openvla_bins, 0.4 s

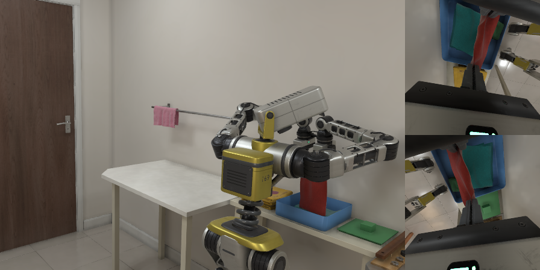R 553 149 1639, 7 97 25, 77 -21 61, 2. L 486 132 1720, 7 97 24, -77 21 -61, 3. Base. Camera 649, 4 -99 -16

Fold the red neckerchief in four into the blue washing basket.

137 139 139 126 128 128 7 137 139 138 130 128 128 8 128 128 128
